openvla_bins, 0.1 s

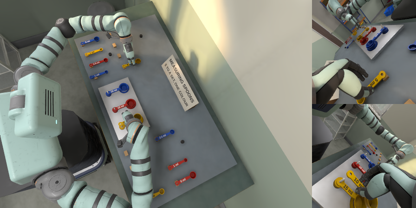R -129 80 811, -8 29 95, -41 -88 23, 9, tips 13 29 104, 18 51 105, 3 51 105. L -143 -234 949, -8 30 95, -42 -88 24, 24, tips 12 -21 104, 18 -58 105, 3 -58 105. Base. Camera 898, 8 -29 -95

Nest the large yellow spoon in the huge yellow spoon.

128 129 128 128 128 128 0 128 128 128 128 128 128 128 128 128 128 129 128 128 128 128 77 128 128 128 128 128 128 128 128 128 128 128 128
